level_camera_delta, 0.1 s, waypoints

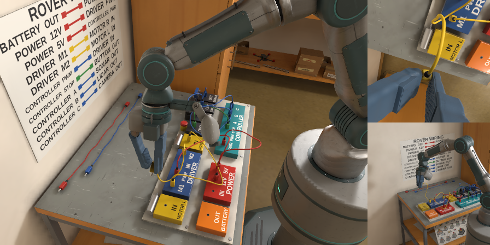R -41 524 448, 0 98 -22, 98 -4 -20, 11. Base. Camera 726, 4 65 76, 100 -5 0

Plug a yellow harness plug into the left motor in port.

R513520498520493495489 B501500500
